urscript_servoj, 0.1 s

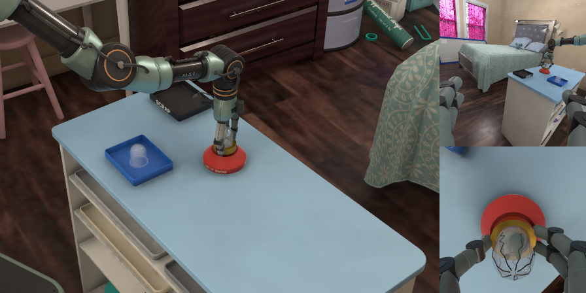R joints 24 32 47 30 -77 -36, 486 -537 62, 1 -1 -100, 97 24 0, 50, tips 0 -34 145, 12 33 146, -12 33 146. L joints 13 37 47 124 -91 -17, 495 356 225, 39 -92 -7, -91 -39 9, 126, tips 0 75 145, 12 -74 147, -12 -74 147. Torso joints 776. Base. Camera -797 -1260 1201, 68 39 -62, 50 -86 1
servoj([0.4230, 0.5661, 0.8264, 0.5223, -1.3412, -0.6232]) # right
rq_move(153) # right
set_thumb([0.000, -0.034, 0.145]) # right
set_index([0.012, 0.033, 0.146]) # right
set_middle([-0.012, 0.033, 0.146]) # right
servoj([0.2216, 0.6402, 0.8189, 2.1659, -1.5952, -0.2997]) # left
rq_move(0) # left
set_thumb([0.000, 0.075, 0.145]) # left
set_index([0.012, -0.074, 0.147]) # left
set_middle([-0.012, -0.074, 0.147]) # left
set_torso([0.776])
set_base([0.000, 0.000, 0.0000])

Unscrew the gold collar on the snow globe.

servoj([0.4263, 0.5632, 0.8175, 0.5229, -1.3356, -1.1323]) # right
rq_move(183) # right
set_thumb([0.000, -0.014, 0.140]) # right
set_index([0.012, 0.017, 0.143]) # right
set_middle([-0.012, 0.017, 0.143]) # right
servoj([0.2218, 0.6403, 0.8195, 2.1655, -1.5946, -0.2989]) # left
set_base([0.000, 0.000, 0.0005])
